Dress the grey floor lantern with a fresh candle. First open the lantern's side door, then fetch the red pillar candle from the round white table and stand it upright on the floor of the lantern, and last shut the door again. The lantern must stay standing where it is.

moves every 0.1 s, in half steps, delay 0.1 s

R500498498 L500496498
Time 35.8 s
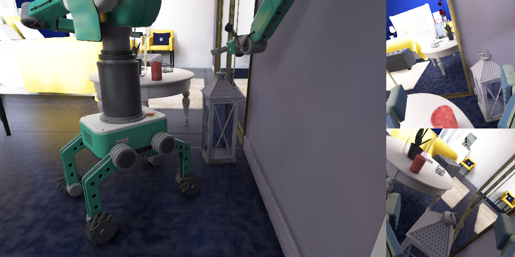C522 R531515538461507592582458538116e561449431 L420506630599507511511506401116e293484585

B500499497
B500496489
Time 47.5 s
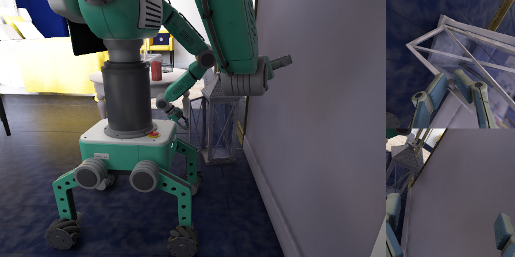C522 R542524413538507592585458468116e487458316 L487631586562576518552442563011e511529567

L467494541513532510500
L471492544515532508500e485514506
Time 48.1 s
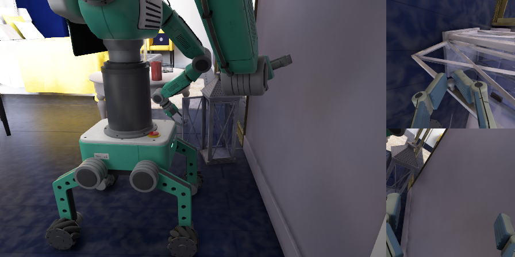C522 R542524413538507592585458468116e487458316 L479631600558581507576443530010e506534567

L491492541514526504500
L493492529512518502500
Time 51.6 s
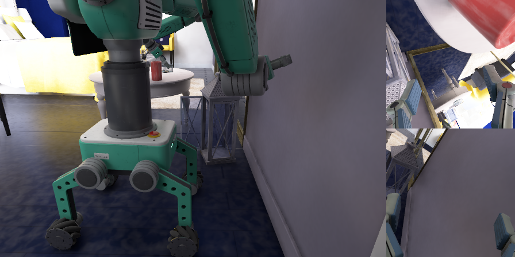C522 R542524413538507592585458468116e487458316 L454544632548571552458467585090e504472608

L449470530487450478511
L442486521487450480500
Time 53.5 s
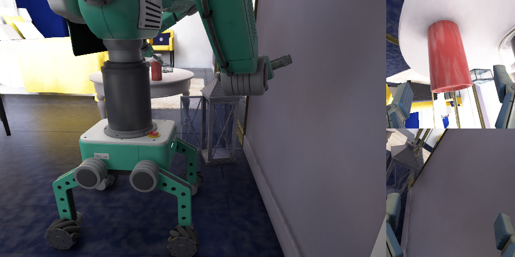C522 R542524413538507592585458468116e487458316 L434548643523571567405500532105e491464617

L510528528500500500494
L507520521
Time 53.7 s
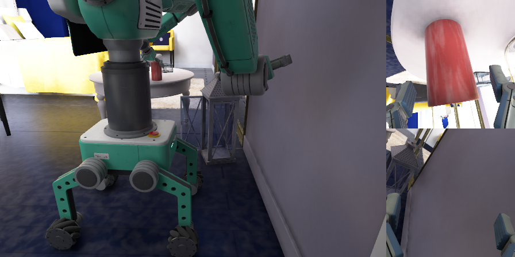C522 R542524413538507592585458468116e487458316 L435553647523571567405501532098e490464617

L504512515
hold
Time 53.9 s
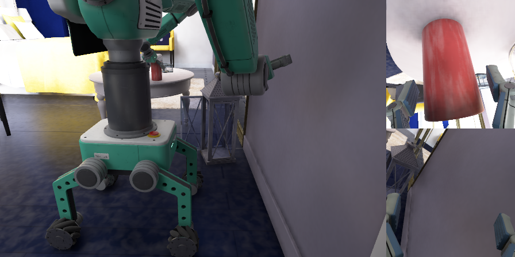C522 R542524413538507592585458468116e487458316 L436556650523571567405501532092e489465618

hold
L498496498500500500460
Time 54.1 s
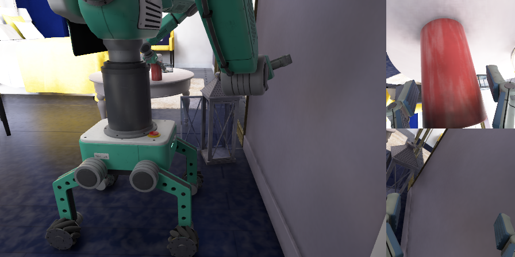C522 R542524413538507592585458468116e487458316 L437557651523571567405501532092e489465618

L498498500500500500460
L498498500500500500471
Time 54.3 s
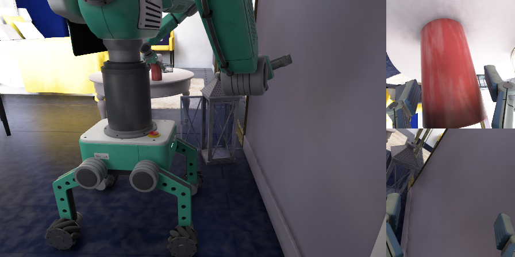C522 R542524413538507592585458468116e487458316 L437557651523571567405500532079e489465618

L498498500
hold
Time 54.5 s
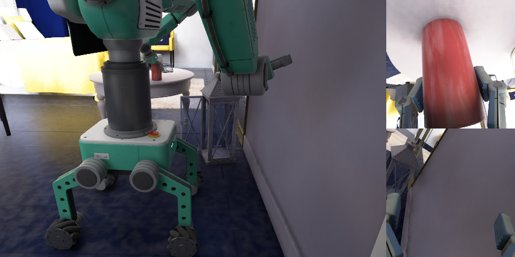C522 R542524413538507592585458468116e487458316 L437557651523571567405500532063e489465618

hold
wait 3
L501472494500502500500
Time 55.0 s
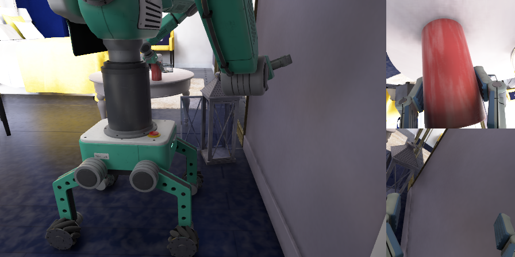C522 R542524413538507592585458468116e487458316 L437557651523571567405500532063e489465618

L508450487500506500500
L532446475502518500500
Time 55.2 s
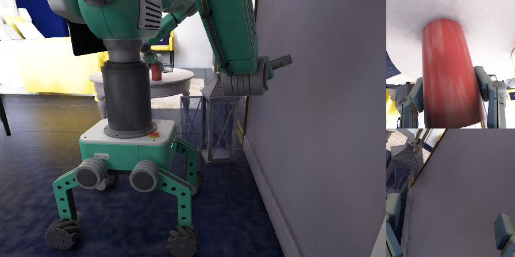C522 R542524413538507592585458468116e487458316 L437555650523571566405500533063e490465617

L554458464502530500500
L565470462502536500500
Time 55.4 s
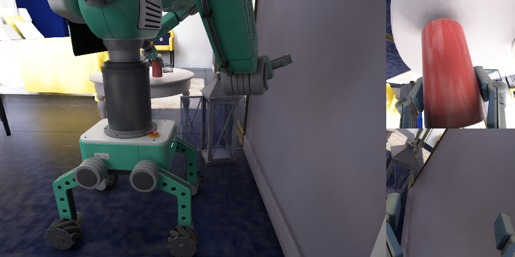C522 R542524413538507592585458468116e487458316 L440550648526571565407500538063e494463615

L565478462500540498500
L565488462500540498500
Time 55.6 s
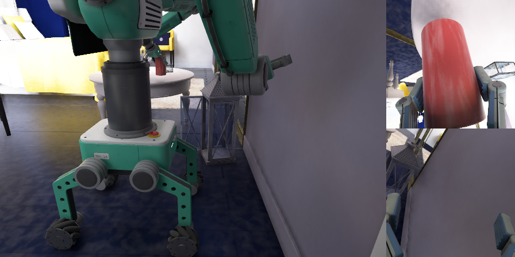C522 R542524413538507592585458468116e487458316 L447547644534571561413499549063e499462612

L565492462500540498500
L565498460500538498500
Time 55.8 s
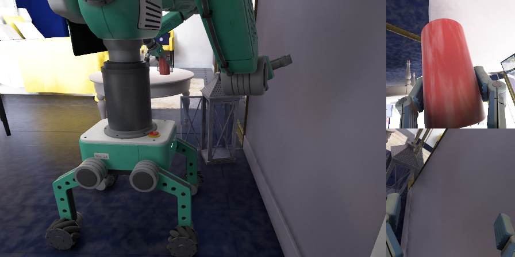C522 R542524413538507592585458468116e487458316 L454546640543571556421500562063e501463610

L564502456500538500500
L565508450500538500500
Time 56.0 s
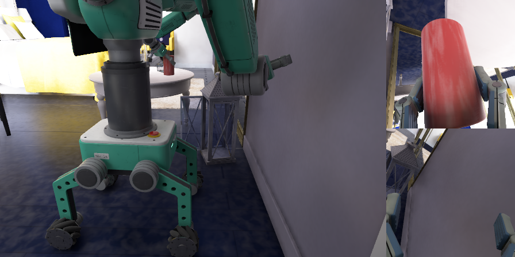C522 R542524413538507592585458468116e487458316 L461546636551571549431500572063e504463608

L566512444500540500500
L567518438500538498500
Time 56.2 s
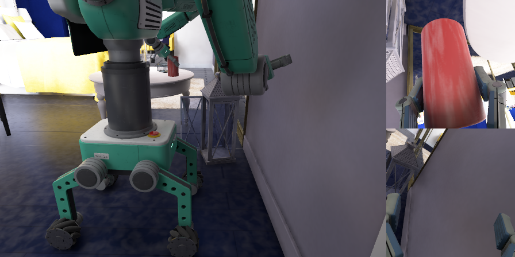C522 R542524413538507592585458468116e487458316 L468547631557571541441500581063e508463605

L566522430500538498500
L563526421500538500500
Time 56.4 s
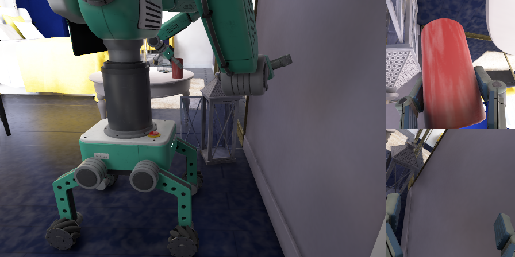C522 R542524413538507592585458468116e487458316 L475550624562571533454500589063e511464602

L560530414498536500500
L557538412498534500500
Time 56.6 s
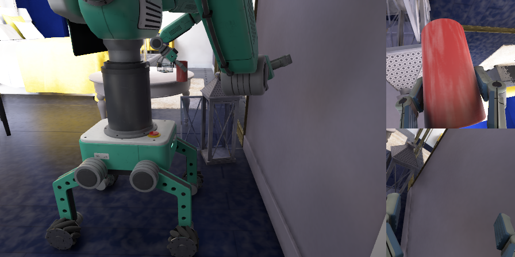C522 R542524413538507592585458468116e487458316 L482553616567571524466499594063e515466599

L549544411500532500500
L540550413500526500500
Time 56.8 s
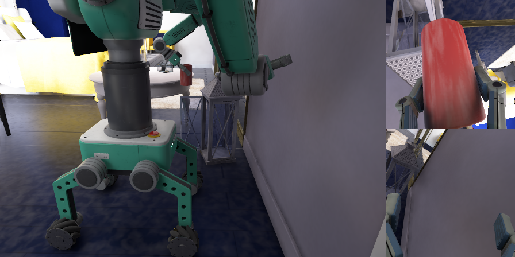C522 R542524413538507592585458468116e487458316 L489558607569571515479500598063e518468595

L534558416500522500500
L526572425500516500500
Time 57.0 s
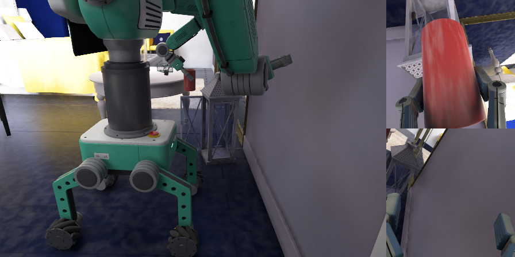C522 R542524413538507592585458468116e487458316 L493563597570570508488500599063e520472592

L518582436
L510592451498502502500e498576486
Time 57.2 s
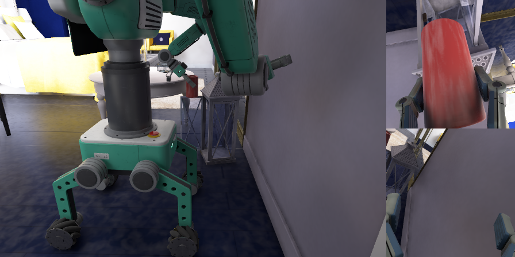C522 R542524413538507592585458468116e487458316 L497572589571570504495499600063e521477591

L506598464498500502500
L503602478500496502500
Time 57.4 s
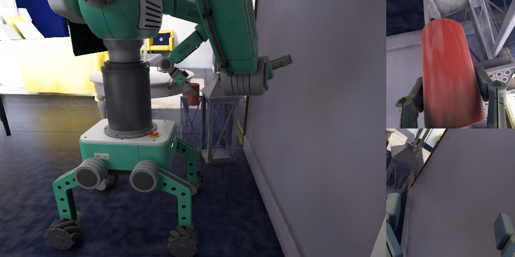C522 R542524413538507592585458468116e487458316 L498582584571570504495500600063e521486590

L502604488500492502500
L499604494500492502500
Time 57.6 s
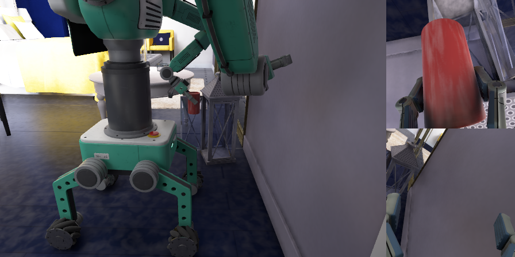C522 R542524413538507592585458468116e487458316 L499594581571570504494500600063e519495589

L496604499500492502500
L493604503500492502500
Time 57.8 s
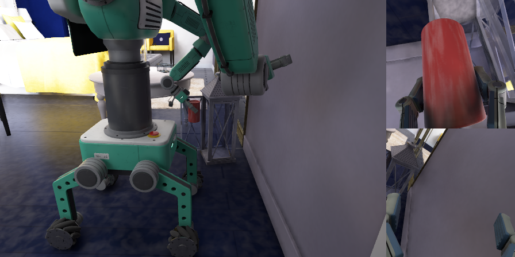C522 R542524413538507592585458468116e487458316 L499606580571570506491500600063e516504587

L491604507500492500500
L489604508500492500500
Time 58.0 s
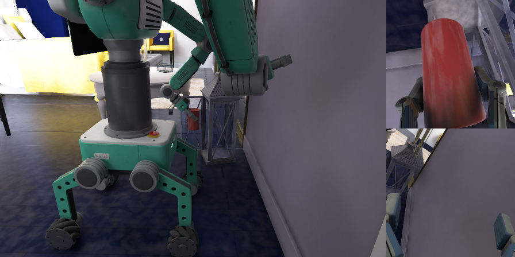C522 R542524413538507592585458468116e487458316 L499617581570570508488500599063e512513585

L488602512500492502500
L490598515500492502500
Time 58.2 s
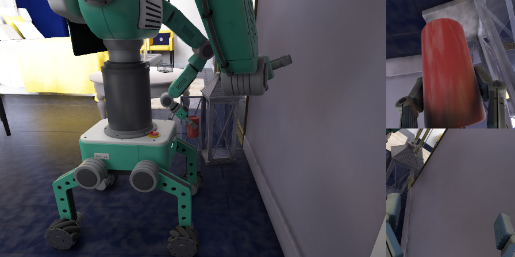C522 R542524413538507592585458468116e487458316 L498629582571570510485500599063e508522582

L489590517500492502500
L490566515500492502500
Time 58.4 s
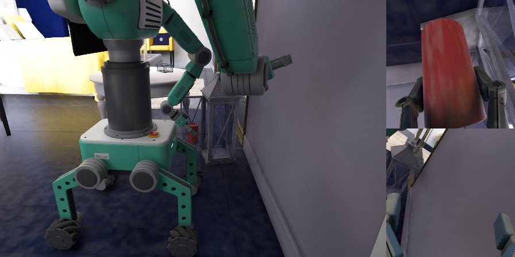C522 R542524413538507592585458468116e487458316 L497641583570570512483500598063e502530579

L492542509
L497518506
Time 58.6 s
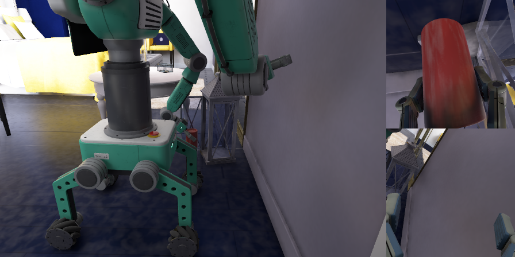C522 R542524413538507592585458468116e487458316 L496649585570570514480501598063e497536577

hold
hold
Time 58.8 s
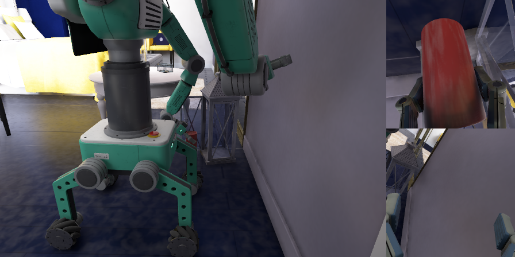C522 R542524413538507592585458468116e487458316 L496652586569571514479501598063e495538576

hold
hold
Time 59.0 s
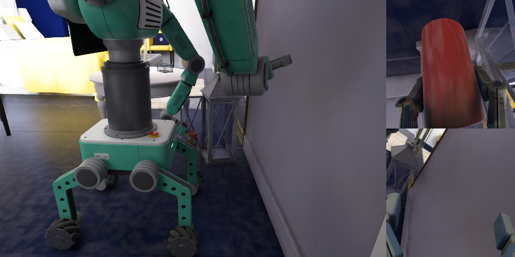C522 R542524413538507592585458468116e487458316 L496652586569571515479500598063e495538576

hold
hold
hold
L500494500
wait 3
L521506505502498500500
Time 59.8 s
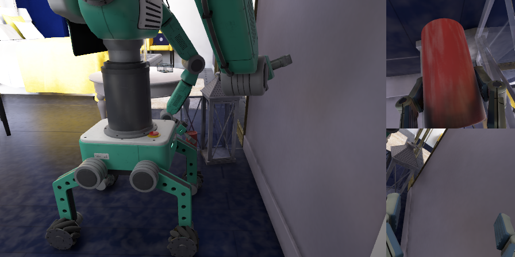C522 R542524413538507592585458468116e487458316 L496652586569571514479500598063e496538576

L545516511
L565522514
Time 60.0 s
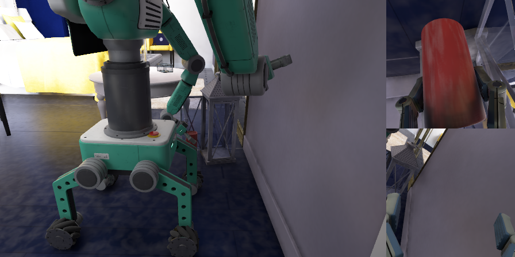C522 R542524413538507592585458468116e487458316 L497653586569571515479500598063e496538575

L570522517
L574518518
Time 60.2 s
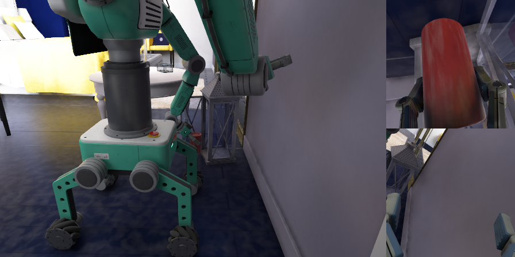C522 R542524413538507592585458468116e487458316 L504656588569571515478500598063e496538574

L570514517
L566506517
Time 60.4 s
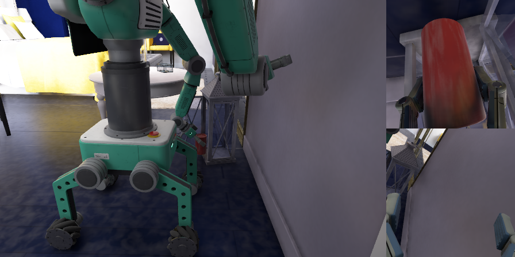C522 R542524413538507592585458468116e487458316 L512658590569571515478500598063e496539573

L564500516
L564498516
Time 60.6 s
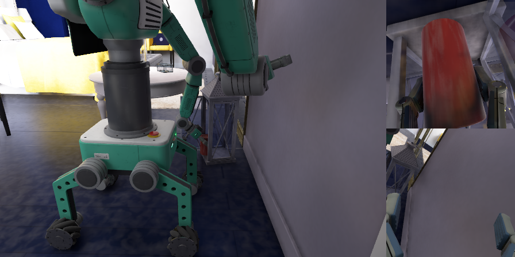C522 R542524413538507592585458468116e487458316 L519660591569571515478500598063e497539572

L561500514
L551502512
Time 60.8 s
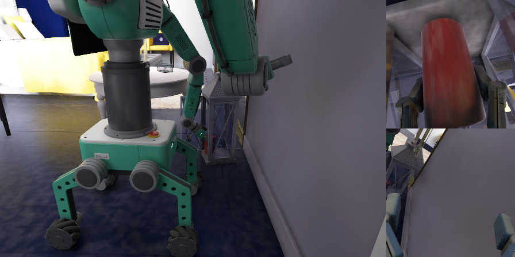C522 R542524413538507592585458468116e487458316 L527660593569571516478500598063e497539571

L537504510
L519508505
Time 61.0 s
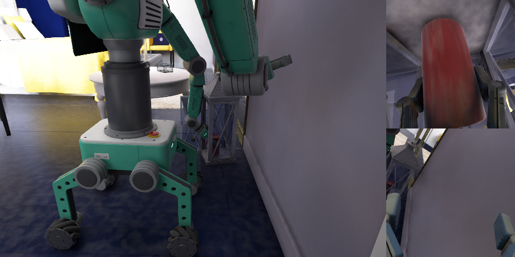C522 R542524413538507592585458468116e487458316 L532661595569571516478500598063e497539571

L506508501
L498504500
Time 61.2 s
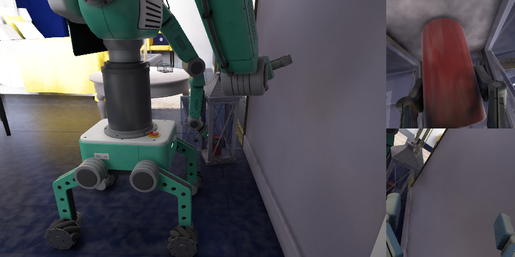C522 R542524413538507592585458468116e487458316 L535662595569571515478500598063e495541570

hold
hold
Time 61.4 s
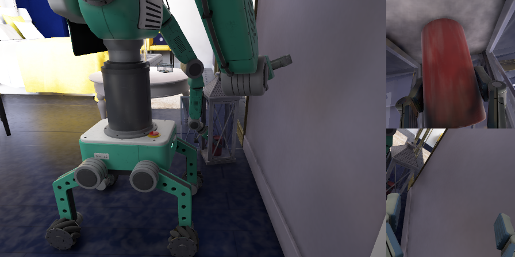C522 R542524413538507592585458468116e487458316 L535663595569571516478500598063e494542569

R498498500
hold
L498498500500500500514
hold
